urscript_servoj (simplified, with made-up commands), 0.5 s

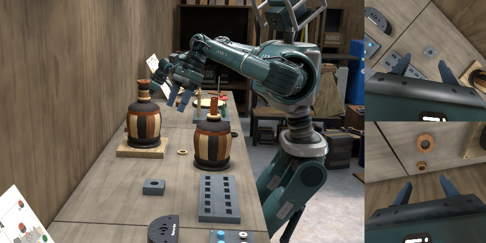R joints 101 45 -118 77 -94 46 33, 644 -310 155, 49 2 -87, -7 100 -1, 71. L joints 123 76 -104 119 82 -94 -109, 431 380 314, 37 21 -91, 51 -86 0, 71. Torso joints 413. Base. Camera 314 1689 634, 7 -96 -27, -100 -8 2
right: servoj([1.7615, 0.7800, -2.0608, 1.3446, -1.6488, 0.8100, 0.5834])
right: rq_move(91)
left: servoj([2.1455, 1.3246, -1.8148, 2.0814, 1.4258, -1.6441, -1.8964])
left: rq_move(90)
set_torso([0.413])
set_base([0.000, 0.000, 0.0000])

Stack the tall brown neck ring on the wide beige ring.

right: servoj([1.4674, 0.5523, -2.0781, 0.9445, -2.1121, 0.4984, 1.1318])
left: servoj([2.1462, 1.3248, -1.8144, 2.0828, 1.4264, -1.6456, -1.8949])
set_base([0.000, 0.000, -0.0001])
